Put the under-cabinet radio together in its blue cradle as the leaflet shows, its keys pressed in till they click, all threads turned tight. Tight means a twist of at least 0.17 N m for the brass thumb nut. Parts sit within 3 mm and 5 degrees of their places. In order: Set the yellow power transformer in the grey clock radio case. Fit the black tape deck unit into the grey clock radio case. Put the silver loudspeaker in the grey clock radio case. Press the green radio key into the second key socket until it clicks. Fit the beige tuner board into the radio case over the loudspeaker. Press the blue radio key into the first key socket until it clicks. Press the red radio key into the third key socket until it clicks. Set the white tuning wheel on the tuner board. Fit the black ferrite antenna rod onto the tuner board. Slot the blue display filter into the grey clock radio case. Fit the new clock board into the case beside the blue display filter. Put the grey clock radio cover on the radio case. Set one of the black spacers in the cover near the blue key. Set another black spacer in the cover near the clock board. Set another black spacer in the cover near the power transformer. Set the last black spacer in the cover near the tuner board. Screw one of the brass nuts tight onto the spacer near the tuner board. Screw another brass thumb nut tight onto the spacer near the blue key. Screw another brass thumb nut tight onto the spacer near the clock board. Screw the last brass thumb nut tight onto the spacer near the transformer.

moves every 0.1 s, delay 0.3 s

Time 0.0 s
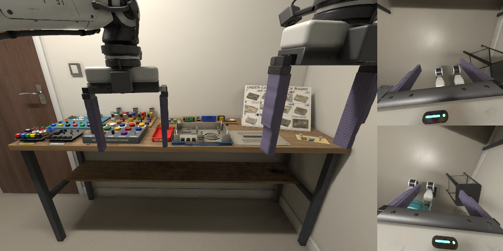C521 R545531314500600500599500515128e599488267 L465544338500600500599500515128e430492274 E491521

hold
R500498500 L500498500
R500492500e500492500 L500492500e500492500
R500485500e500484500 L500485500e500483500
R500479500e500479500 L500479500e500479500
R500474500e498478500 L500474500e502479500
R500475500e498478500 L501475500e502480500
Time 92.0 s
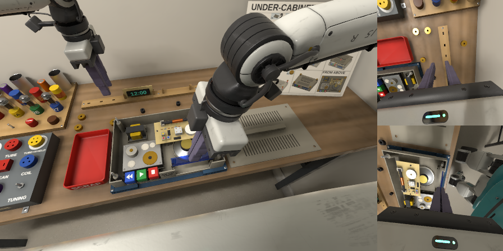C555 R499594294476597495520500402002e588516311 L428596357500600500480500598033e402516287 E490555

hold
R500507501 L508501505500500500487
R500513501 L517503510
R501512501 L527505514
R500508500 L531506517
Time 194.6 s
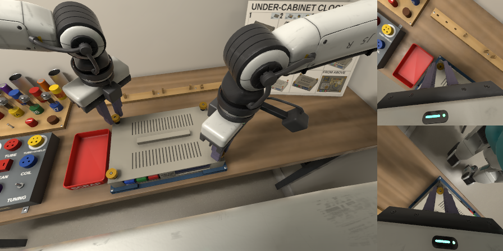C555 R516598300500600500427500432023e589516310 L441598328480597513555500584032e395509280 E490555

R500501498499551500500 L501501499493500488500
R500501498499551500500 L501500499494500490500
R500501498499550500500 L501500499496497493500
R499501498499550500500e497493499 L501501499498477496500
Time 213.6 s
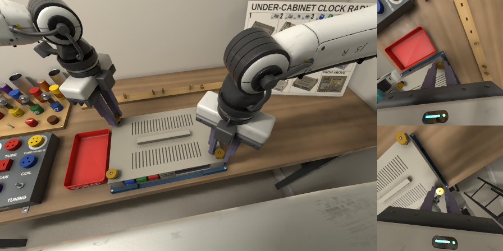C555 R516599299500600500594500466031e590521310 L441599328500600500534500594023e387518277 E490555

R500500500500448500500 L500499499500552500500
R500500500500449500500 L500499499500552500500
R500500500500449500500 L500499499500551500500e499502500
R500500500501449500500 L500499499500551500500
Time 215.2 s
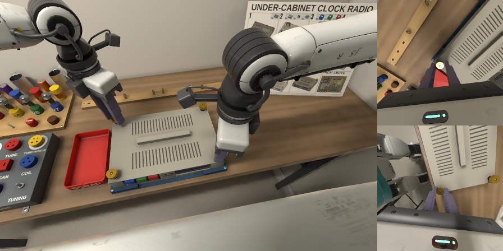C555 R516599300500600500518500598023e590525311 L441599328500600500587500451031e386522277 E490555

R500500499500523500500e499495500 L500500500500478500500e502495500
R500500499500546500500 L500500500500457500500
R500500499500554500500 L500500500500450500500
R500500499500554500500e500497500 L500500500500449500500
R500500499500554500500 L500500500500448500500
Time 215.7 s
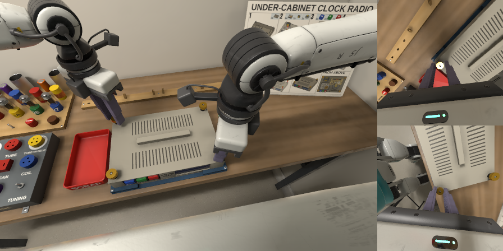C555 R516599300500600500531500595022e590524311 L441599328500600500593500463031e386521277 E490555

R500500499500554500500e500494499 L500500500500449500500
R500500499500554500500 L500500500500449500500e501494499
R500500498500555500500 L500500500500449500500
R500500498500555500500 L500500500500449500500
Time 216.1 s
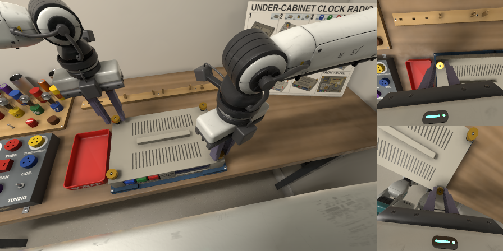C555 R516599300500600500591500542022e590523311 L441599328500600500592500539031e387520277 E490555

R500500498500554500500 L500500499500449500500
R500500499500554500500 L500499499500449500500e502492499
R499500499500554501500e500496499 L500500500500449500500
R499500499500554501500 L500500500501448500500
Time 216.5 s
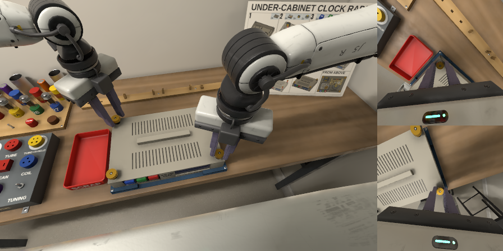C555 R516599300500600500588500452022e589521311 L441599328500600500528500596031e388517277 E490555

R499500499500554501500e500496499 L500500500500448500500
R499500499500555501500 L500499500500449500500
R499500499500555501500e500494498 L500500500500449500500
R499500499500554500500 L500500499500449500500
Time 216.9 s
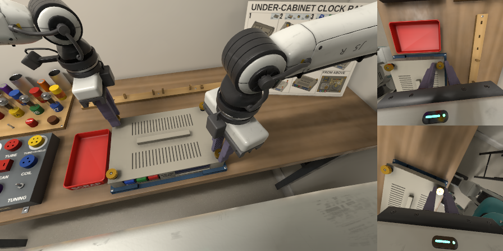C555 R516599300500600500525500403022e589519311 L441599328500600500452500588031e389514277 E490555

R499500499500554500500 L500500500500449500500e503492499
R499500499500554500500 L500500500500449500500
R499500499500555500500 L500500500500449500500
R499500499500555500500e500493499 L500499500500449500500
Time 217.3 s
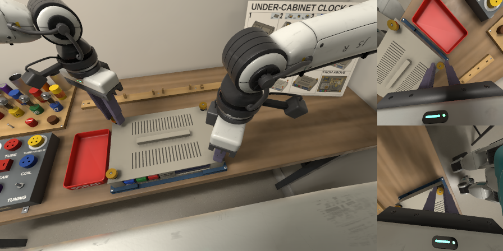C555 R516599300500600500445500416022e589517310 L441599328500600500404500528031e390511277 E490555

R499500500500552500500 L500499500500449501500
R499500500500534500500 L500500500500449501500
L500500500500449500500e505490499
L500500500500449500500
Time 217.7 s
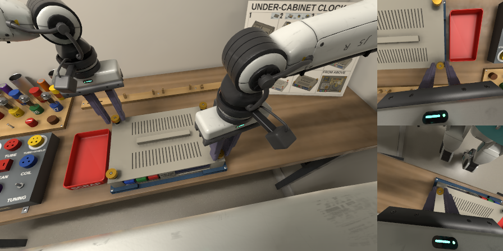C555 R516599299500600500402500481025e588515310 L441599328500600500412500452031e391508277 E490555

L500500500500448500500
L499500500500448500500
L500500500500453500500
L500500499500471500500
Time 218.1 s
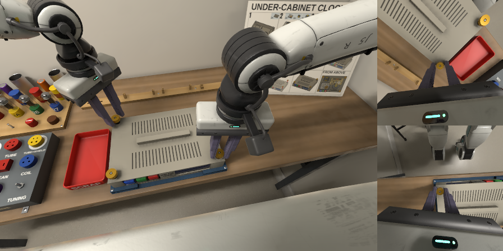C555 R516599299500600500400500500024e588515310 L442599328500600500462500407031e393505277 E490555

L500500500500490500500
hold
L500500500500500500469
hold
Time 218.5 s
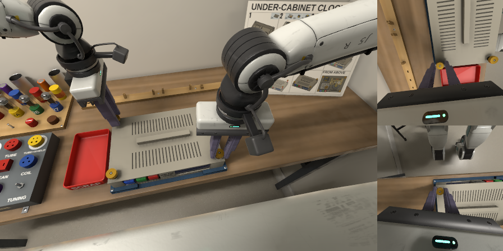C555 R516599299500600500400500500024e588515310 L441599328500600500527500404031e395502276 E490555

hold
hold
hold
L500501499
hold
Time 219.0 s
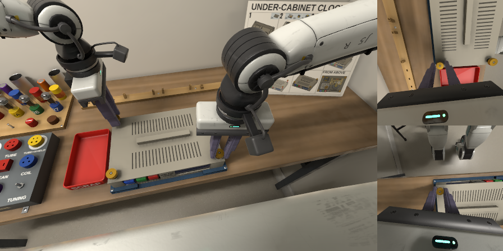C555 R516599299500600500400500500024e588515310 L441599328500600500527500404024e395502276 E490555

hold
R500500500500501500510 L500501499500523500500e498502500
L500501499500545500500
L500501499500552500500
L500501499500552500500
L500501500500552500500
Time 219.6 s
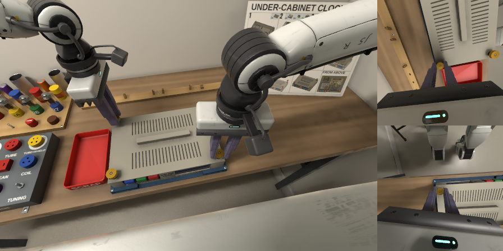C555 R516599299500600500400500501024e588515310 L441599328500600500494500400023e394503277 E490555

L500501500500552500500
L500501500500553500500e498506501
R500498500 L500501500500553500500
R501490500 L500500500500552500500
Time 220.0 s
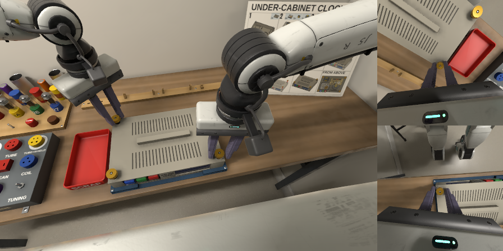C555 R516599299500600500400500501034e588515310 L441599328500600500432500427023e392507277 E490555

R502480501500500500540 L500500500500552500500
R507470502500500500540 L500500500500552500500
R514465503500500500540 L500500500500552500500e498506501
R519470503500500500540 L500500500500552500500
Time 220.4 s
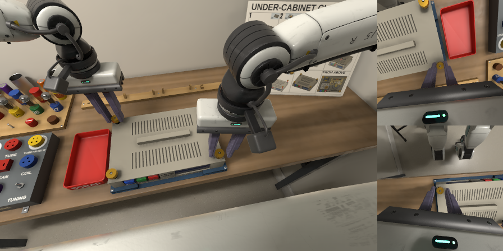C555 R516594300500600500400500501034e590513309 L441599328500600500400500509023e390511277 E490555

R521478503500500500540 L500500500500553500500
R518485504500500500529 L500500500500553500500
R514490503 L501500500500552500500e499503500
R509494502 L501500500500552500500
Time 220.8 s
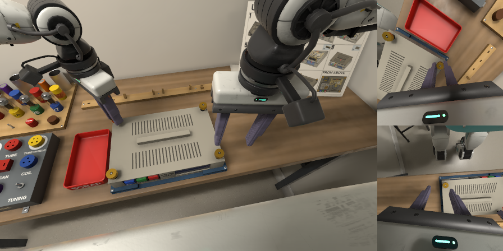C555 R524582301500600500400500501074e599510302 L441599328500600500437500578023e388515277 E490555

R504497501 L501500500500552500500
L501500500500552500500
L501500499500553500500e499503500
L500500499500554500500
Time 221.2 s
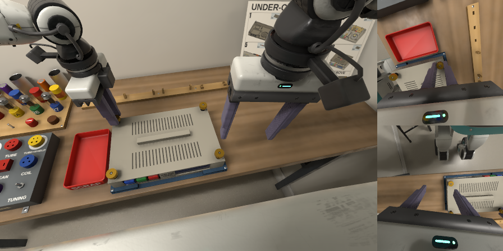C555 R528578302500600500400500501090e603510298 L441599328500600500511500599023e388517277 E490555

L499500500500550500500
L500500500500531500500
L500500500500511500500
hold
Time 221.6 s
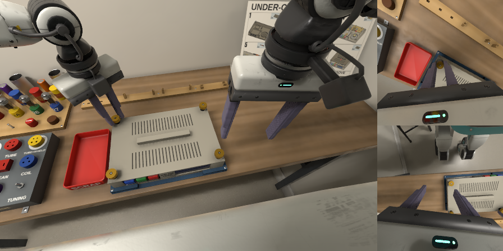C555 R528578302500600500400500501090e603510299 L441599328500600500572500570024e387518277 E490555

hold
L500500500499519500500
L500500500499533500500
L500500500500525500500
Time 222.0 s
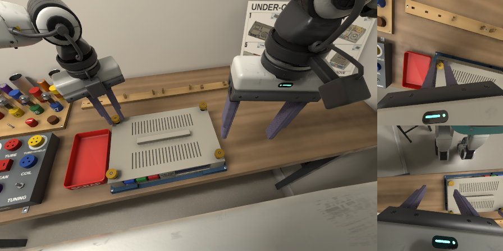C555 R528578302500600500400500501090e603510299 L441599328500600501583500556022e387519277 E490555

hold
hold
hold
L500500500500501500511
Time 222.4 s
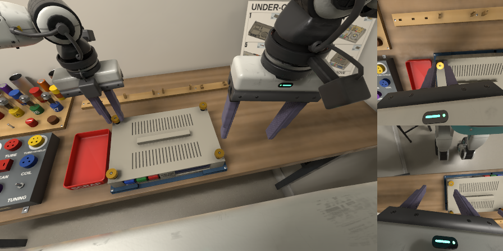C555 R528578302500600500400500501090e603510299 L441599328500600500596500528024e387520277 E490555

hold
hold
hold
hold
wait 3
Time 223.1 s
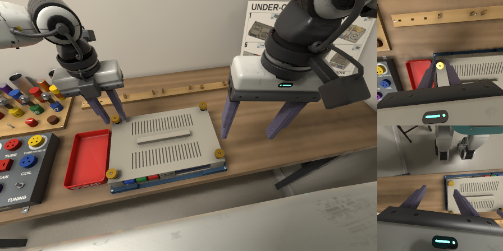C555 R528578302500600500400500501090e603510299 L441599328500600500596500527035e387520277 E490555

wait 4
L500495500
L499485499e500489497
L496475499500500500540
L490467498500500500540
L483467497500500500540
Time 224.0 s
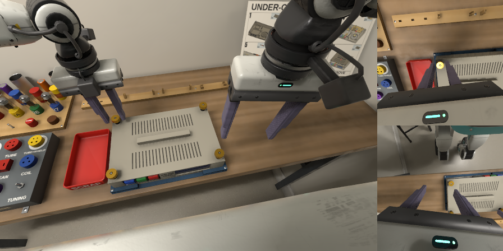C555 R528578302500600500400500501090e603510299 L441597328500600500596500527035e387520277 E490555

L479473496500500500540
L480481495500500500530
L483488496
L489493498
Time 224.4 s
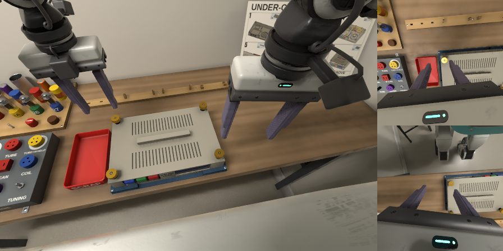C555 R528578302500600500400500501090e603510299 L436584327500600500596500527071e384514273 E490555

L495496499
hold
L499500500
hold
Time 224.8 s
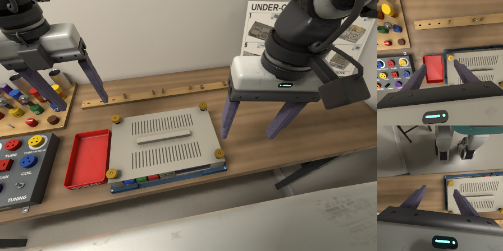C555 R528578302500600500400500501090e603510299 L430579325500600501596499527090e380513268 E490555

hold
hold
hold
hold
